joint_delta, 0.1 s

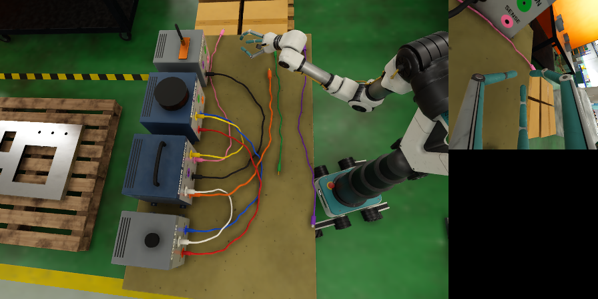R joints -8 11 45 112 2 -54 75, 365 -760 82, 55 -68 -50, -52 -74 43, 33, tips 0 -23 200, 20 11 199, -20 11 199. Torso joints 409. Base. Camera 580 94 1089, 2 -34 -94, -96 27 -12

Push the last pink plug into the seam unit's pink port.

R500502501497503501500499t500500499i499500500m500500500 B500498500
